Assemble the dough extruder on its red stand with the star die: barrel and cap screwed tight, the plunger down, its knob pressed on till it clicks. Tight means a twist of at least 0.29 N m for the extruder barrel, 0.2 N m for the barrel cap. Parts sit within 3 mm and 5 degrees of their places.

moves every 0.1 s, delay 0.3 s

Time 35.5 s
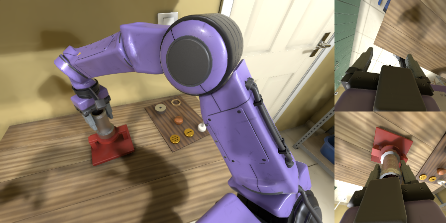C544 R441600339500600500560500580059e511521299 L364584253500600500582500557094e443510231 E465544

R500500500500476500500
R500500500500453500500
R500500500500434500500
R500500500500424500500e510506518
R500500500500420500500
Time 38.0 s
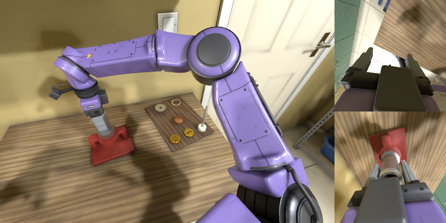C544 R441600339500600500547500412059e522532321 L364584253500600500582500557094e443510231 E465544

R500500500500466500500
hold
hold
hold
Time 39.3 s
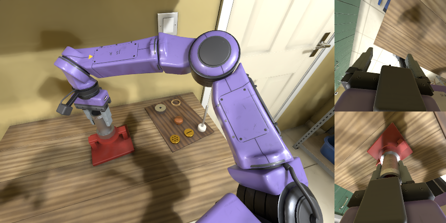C544 R441600339500600500599500486045e523534323 L364584253500600500582500557094e442510231 E465544

R500500500500574500500
R500500500500577500500
R500500500500579500500
R500500500500579500500e497493493
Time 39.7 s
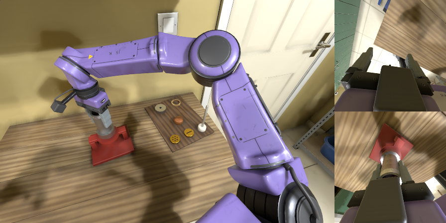C544 R441600339500600500587500451045e522534322 L364584253500600500582500557094e443510231 E465544

R500500500500580500500
R500500500500580500500
R500500500500580500500
R500500500500579500500e496492491
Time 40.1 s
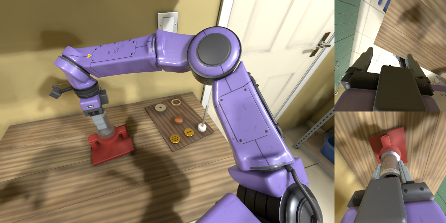C544 R441600339500600500523500403045e522532320 L364584253500600500582500557094e443510230 E465544

R500500500500579500500
R500500500500579500500
R500500500500580500500
R500500500500580500500e494491487
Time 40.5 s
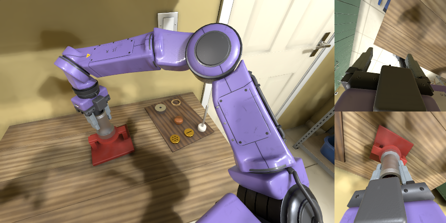C544 R441600339500600500442500419045e521530318 L364584253500600500582500557094e443510230 E465544

R500500500500580500500
R500500500500579500500
R500500500500579500500
R500500500500579500500e491491484
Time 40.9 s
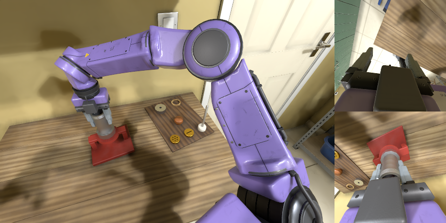C544 R441600339500600500400500490045e519527315 L364584253500600500582500557094e442510231 E465544

R500500500500580500500
R500500500500580500500
R500500500500580499500
R500500500500579499500e487493479
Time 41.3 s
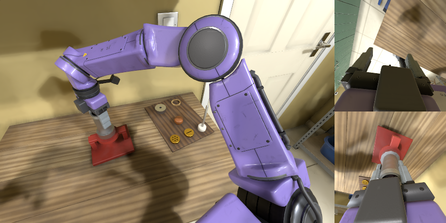C544 R441600339500600500427500568045e517525311 L364584253500600500582500557094e442510230 E465544

R500500500500575499500
R500500500500556499500
hold
hold
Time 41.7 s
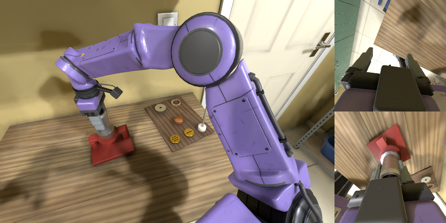C544 R441600339500600500503500600045e514522305 L364584253500600500582500557094e442510231 E465544

hold
hold
hold
R500500500500501500514
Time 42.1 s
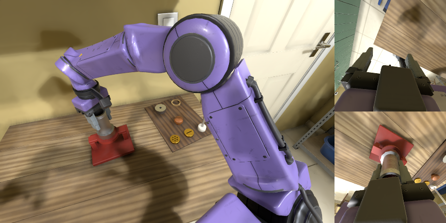C544 R441601339500600500549500587045e512521301 L364584253500600500582500557094e442510231 E465544

hold
hold
hold
R500500500500496499500
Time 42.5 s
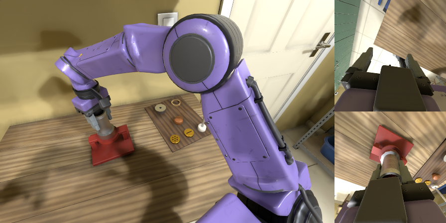C544 R441601339499600500550500587059e512521301 L364584253500600500582500557094e442510231 E465544

R500500500500477499500
R500500499499455499500
R500500499499437500500
R501499500499428500500
R501499501500424501500e510506517
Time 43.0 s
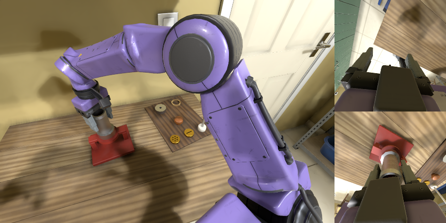C544 R441601339500600500546500589059e512521301 L364584253500600500582500557094e442510231 E465544

R500500500500423501500
R500500500500423501500
R500500500500423500500
R500500500500423500500
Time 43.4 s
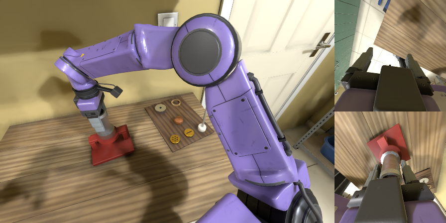C544 R441601339500600499487501599059e515523307 L364584253500600500582500557094e443510231 E465544

R500500500500424500500
R500500500500424500500e506507511
R500500500500423500500
R500499500500423501500
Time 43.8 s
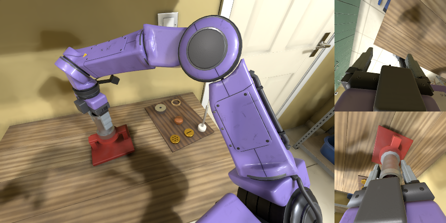C544 R441600339500600500418500558059e518526312 L364584253500600500582500557094e443510231 E465544

R500499500500423501500
R500500500500423500500
R500500500500423500500e503507507
R500500500500423500500
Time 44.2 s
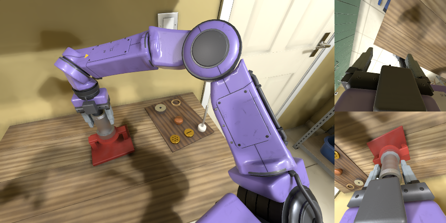C544 R441601339500600500405500470059e520528316 L364584253500600500582500557094e443510231 E465544

R500500500499423500500
R500500500500423500500
R500500500499423500500
R500500500500423500500e502504505
